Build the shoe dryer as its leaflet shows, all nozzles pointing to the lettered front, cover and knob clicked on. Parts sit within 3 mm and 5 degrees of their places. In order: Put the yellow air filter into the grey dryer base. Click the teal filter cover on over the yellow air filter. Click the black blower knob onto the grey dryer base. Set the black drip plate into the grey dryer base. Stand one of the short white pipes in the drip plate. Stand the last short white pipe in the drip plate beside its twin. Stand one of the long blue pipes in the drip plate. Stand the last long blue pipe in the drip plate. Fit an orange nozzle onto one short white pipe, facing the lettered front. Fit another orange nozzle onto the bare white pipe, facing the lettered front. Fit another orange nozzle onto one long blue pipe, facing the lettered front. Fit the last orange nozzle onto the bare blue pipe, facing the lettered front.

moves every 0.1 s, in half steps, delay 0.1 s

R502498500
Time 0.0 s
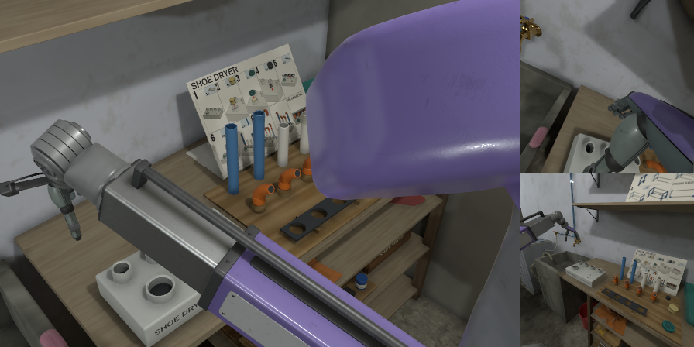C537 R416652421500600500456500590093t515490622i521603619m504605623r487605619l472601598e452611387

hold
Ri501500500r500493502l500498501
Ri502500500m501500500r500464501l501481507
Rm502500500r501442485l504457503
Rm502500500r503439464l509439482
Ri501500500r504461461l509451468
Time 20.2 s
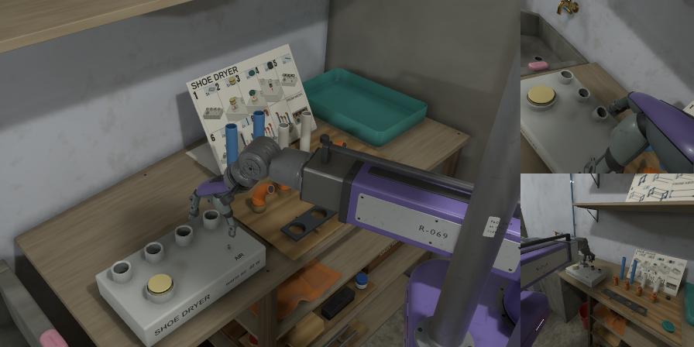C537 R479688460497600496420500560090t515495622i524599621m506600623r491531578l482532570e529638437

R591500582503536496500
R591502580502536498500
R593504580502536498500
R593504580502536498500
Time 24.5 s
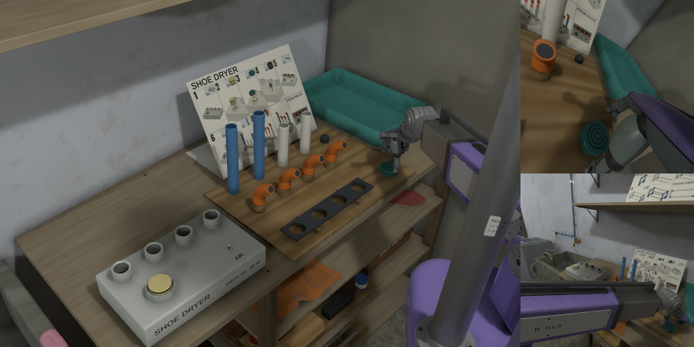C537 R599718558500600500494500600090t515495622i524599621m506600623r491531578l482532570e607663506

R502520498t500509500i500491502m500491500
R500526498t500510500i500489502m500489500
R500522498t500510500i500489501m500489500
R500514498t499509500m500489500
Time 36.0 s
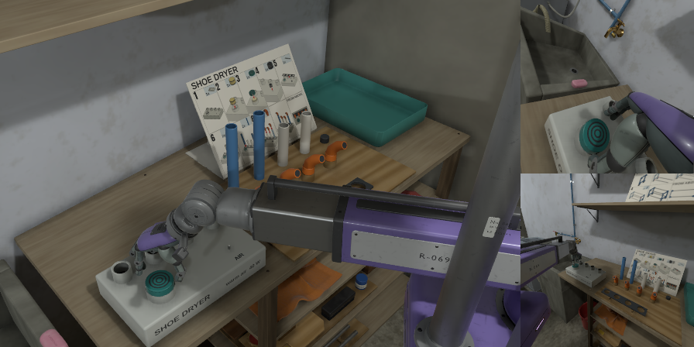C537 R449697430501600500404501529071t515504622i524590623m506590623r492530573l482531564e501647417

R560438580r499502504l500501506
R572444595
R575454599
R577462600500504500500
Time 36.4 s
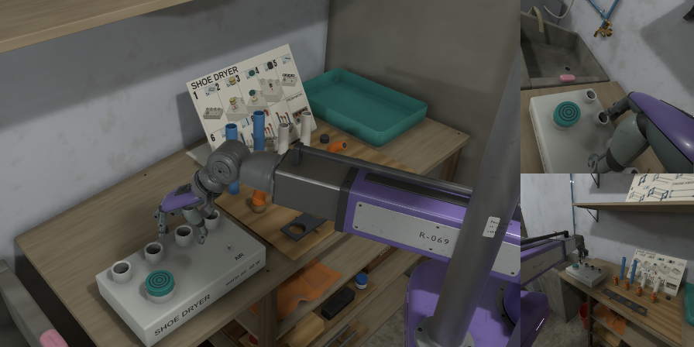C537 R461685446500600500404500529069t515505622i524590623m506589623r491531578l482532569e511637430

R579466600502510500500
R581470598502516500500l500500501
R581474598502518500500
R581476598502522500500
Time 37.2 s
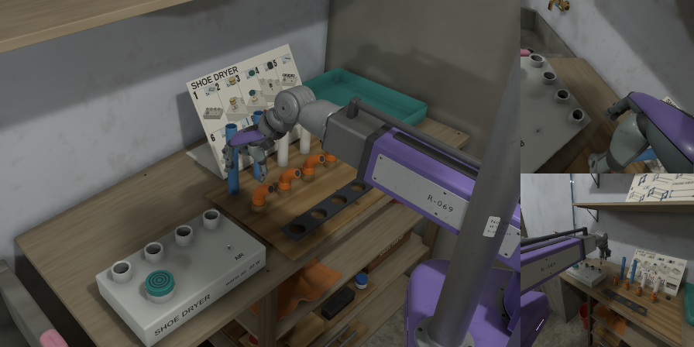C537 R494675488499600500414499551069t515505622i524590623m506589623r491532579l482532570e538628457

R581488600502530502500
R580492604502530502500
R580496604502532500500
R578500606502532500500
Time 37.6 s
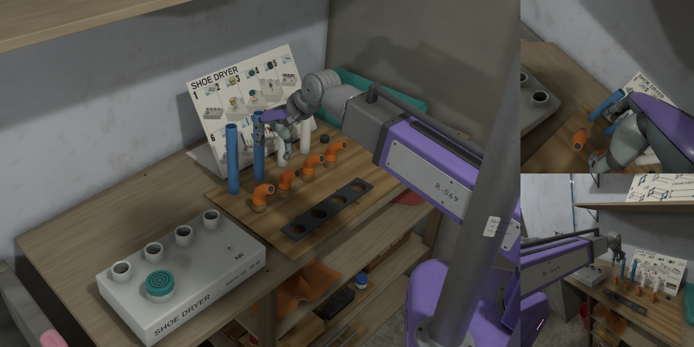C537 R513673511497600501429497570069t515505622i524590623m506589623r491532579l482532570e552627474

R576502606504532501500
R574504607504532501500
R572506607502532500500
R571512609502530500500
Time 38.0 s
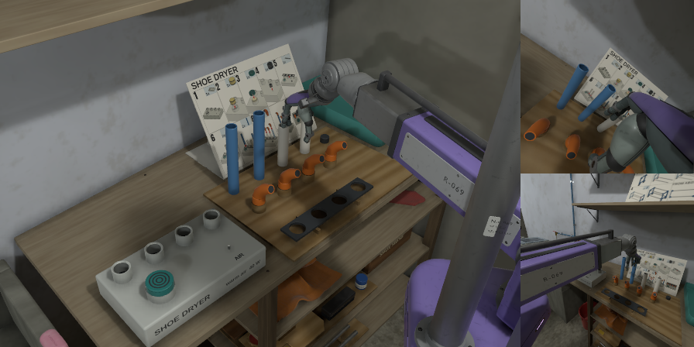C537 R528674534497600503446496584069t515505622i524590623m506589623r491532579l482532570e561628489

R567516608502528502500
R563522611504528503500
R558526613502526500500
R555532612502524500500
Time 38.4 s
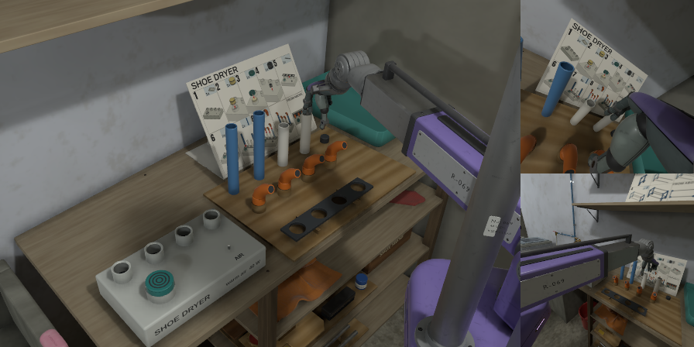C537 R540678554496600504461495592069t515505622i524590623m506589623r491532579l482532570e566630502

R551538611502522500500
R545546610504520501500
R539554609504516501500
R530566603502510500500
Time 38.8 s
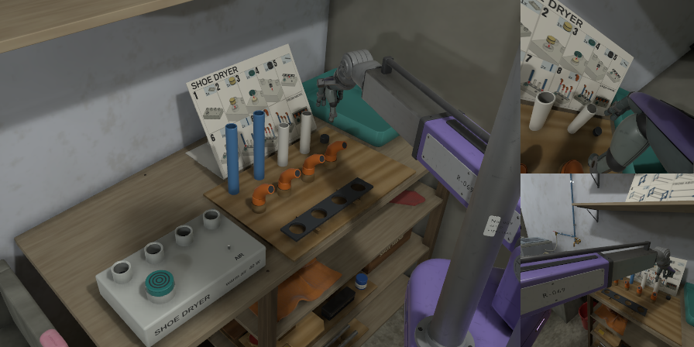C537 R550686577496600505475495597069t515505622i524590623m506589623r491532579l482532570e571637522

R521576597
R513588584
R506594566
R501584541
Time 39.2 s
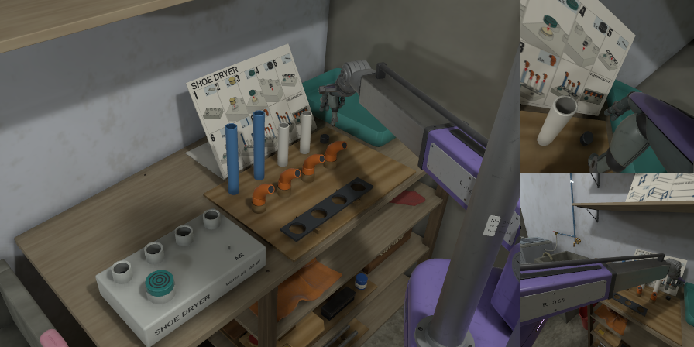C537 R555705597496600505478495597069t515505622i524590623m506589623r491532579l482532570e574654544

R498572522
R497550508
R498530502
R498512498
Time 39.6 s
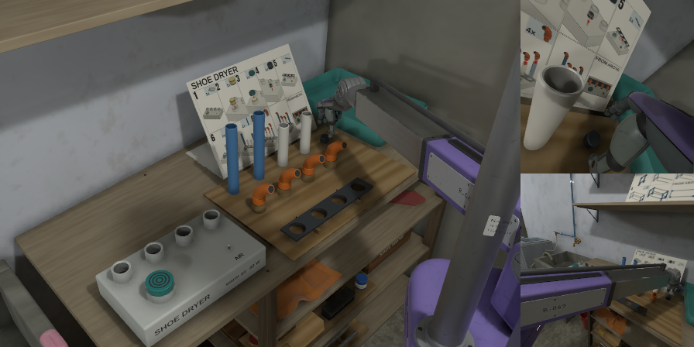C537 R554716601496600505478494597069t515505622i524590623m506589623r491532579l482532570e573664547

hold
hold
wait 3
R501496496
R501496494
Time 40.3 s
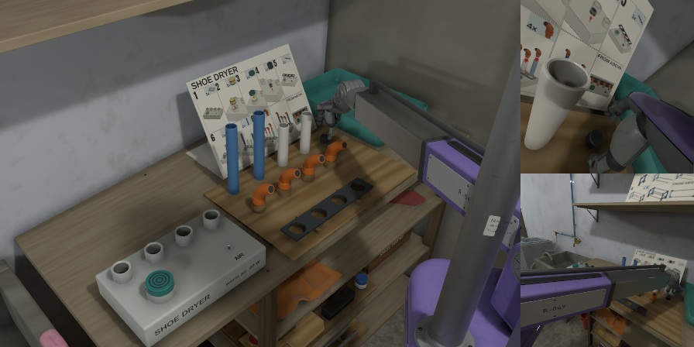C537 R554718600496600505478494597069t515505622i524590623m506589623r491532579l482532570e573665547

hold
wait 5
Rt500503499i500498500m500496500
Rt500507499i500494500m500493500
Rt500510500i500491500m500490500
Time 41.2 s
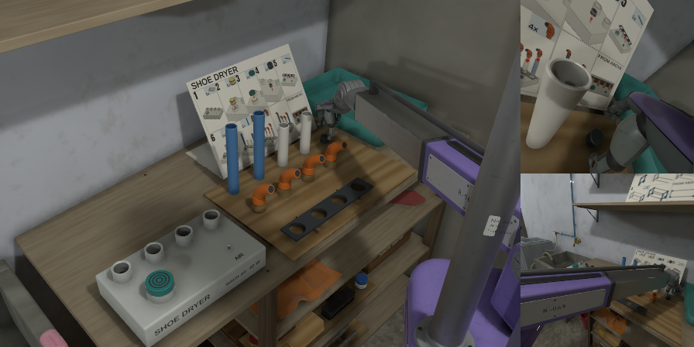C537 R554717600496600505478494597066t515507622i523588623m506587623r491532579l482532570e573665547

Rt500510500i500490500m501493500
Ri500494500m501495500
Rt500501500i500499500m500499500
Rt501508498i500493499m500492498r500499498l501500499
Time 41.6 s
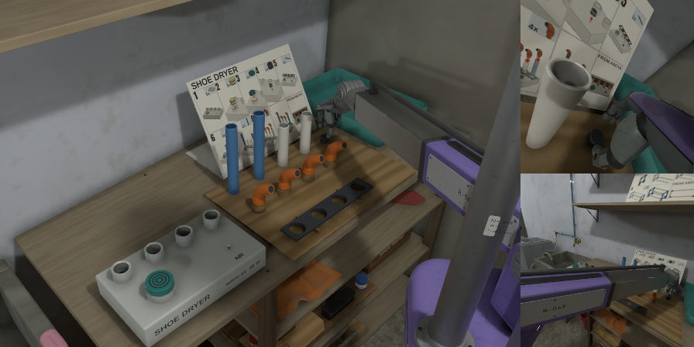C537 R554717600496600505478494597046t515518622i523578623m507579623r491532579l482532570e573665547

Rt500495500i500499500m500499500r500500499l500500501
Rt500498500i500498500m500499500
Rt500499501
Rt502519496i499490499m499490498r500499497l501500499
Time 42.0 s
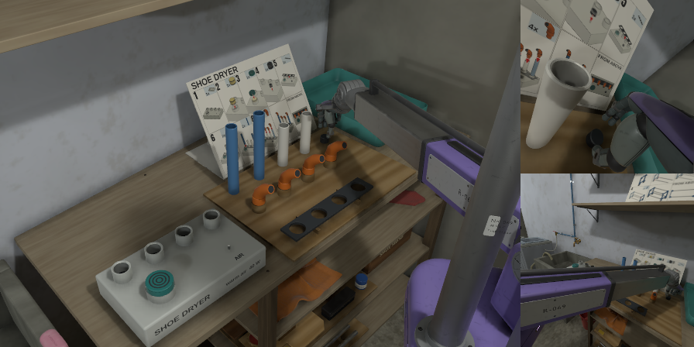C537 R554717600496600505478494597045t515516622i523576623m506576623r491532578l482532570e573665547

Rt500499500i501500500m500500501r500500499l501501500
Rt499500500i500501500m500501500
Rt499492502i501505501m500505501r500500501
Rm500502500l500500501
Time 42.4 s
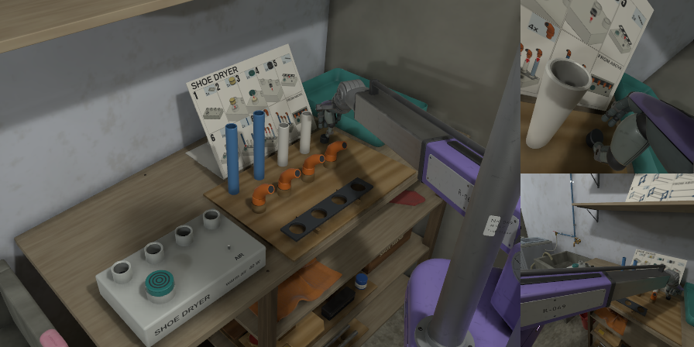C537 R554717600496600505478494597039t515521621i524574623m506575623r491532578l482532570e573665547

Ri500501500
hold
Rr500500499
hold
R502500498t500505500i500496500m500497500
R502506498t500506500m500495500
R500514498i500496500
R500524498t500505500i500496500m500495500
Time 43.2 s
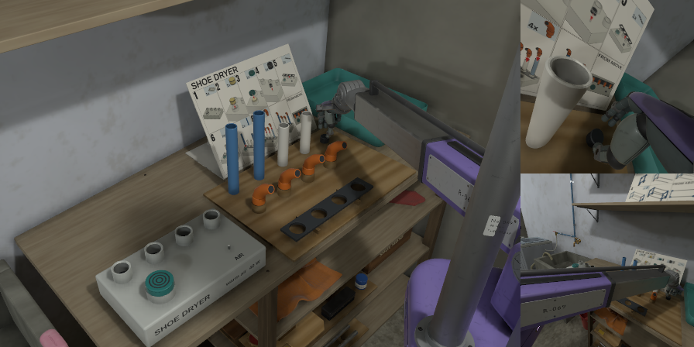C537 R554718600496600505478494597036t515522622i524573623m506573623r491532578l482532570e573666547

R500526498t500504500i500496500m500496500
R502520498t500505500i500496500m500496500
R500510498t500505500i500496500m500495500
Rt500500499i500495500
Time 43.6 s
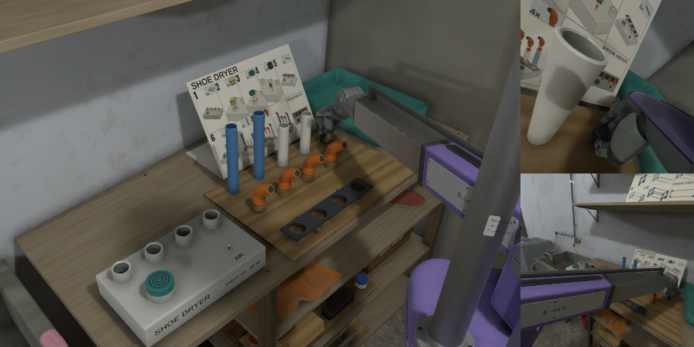C537 R554723600496600505478494597026t515527622i524569623m506568623r491532578l482532570e573670547

Rt500506498i500497499m500498499
Rt502518494i499493498m500493497r500499496l501500498
R503498496t503529489i498488497m500488495l502499496
Rt504530487i498486496m499486494r500499496
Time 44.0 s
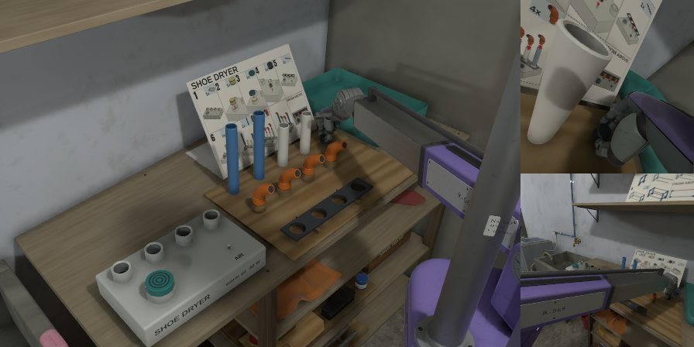C537 R554724600496600505478494597023t515528622i524567623m506566623r491531578l482532570e573671547

Ri498485496m499485494r500499496l502500496
Rr500499496l502500496
Rr500499496l501499496
Rt503527488r500499496l501499496
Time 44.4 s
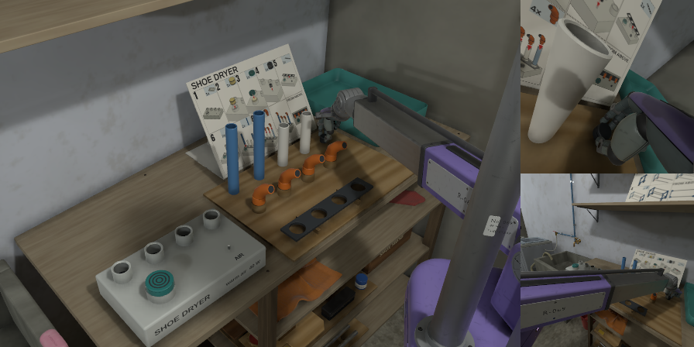C537 R554724600496600505478494597021t515530621i524567623m505566623r491530573l483531564e573671547

Rr500499496l500499496
Rr500499496
Rr500499496l500500498
Ri497484496r500500496
hold
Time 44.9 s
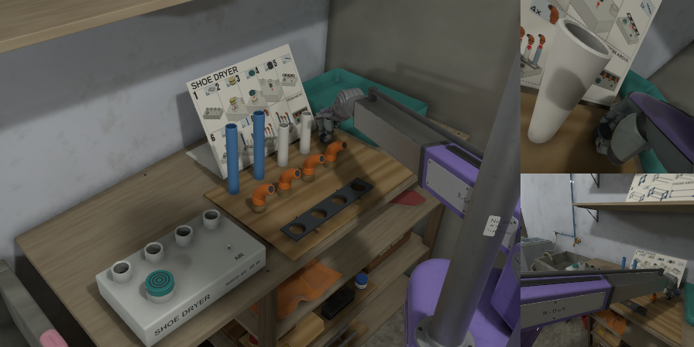C537 R554724600496600505478494597021t515530622i524567623m505566623r492528568l483530558e573671547

R500492498r500500496l500501499
R500482498
R501462494
R505440487
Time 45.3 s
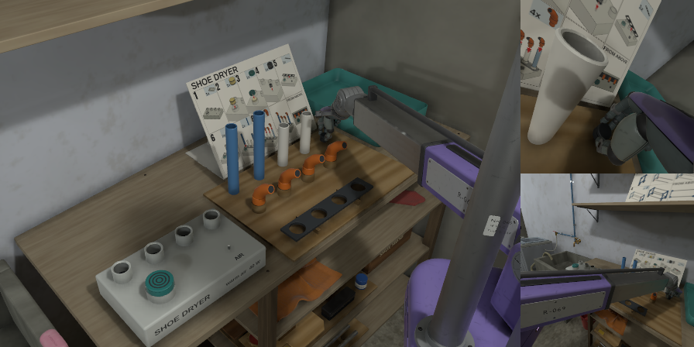C537 R554722600496600505478494597021t515530622i524567623m505566623r492528565l483531556e573670547

R504426466500498500500
R505420442500494500500
R500424421500490500500
R495434407500484500500
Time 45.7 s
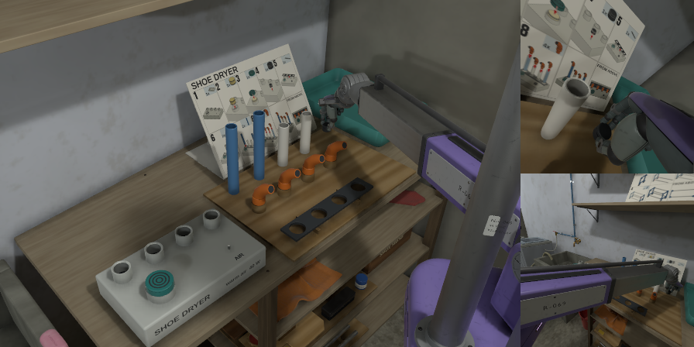C537 R555708592496600505476494597021t515530622i524567623m505566623r492528565l483531556e574658541

R488446400500480500500
R481454397500478500500
R475464396500476500500
R469470395498472500500
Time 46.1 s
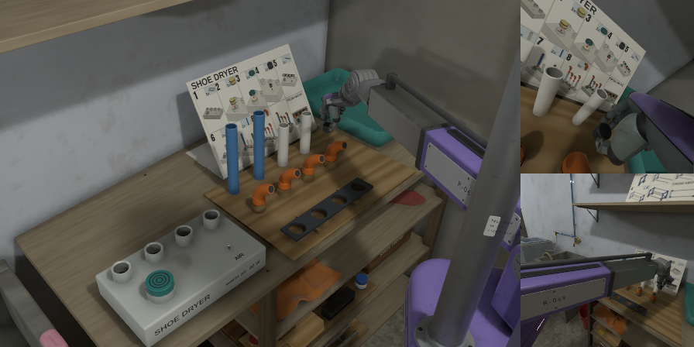C537 R551696569495600506461493592021t515530622i524567623m505566623r492528565l483531556e576647518

R463476393498470500500
R459480395498470502500
R454484396498470502500
R452488399498470502500
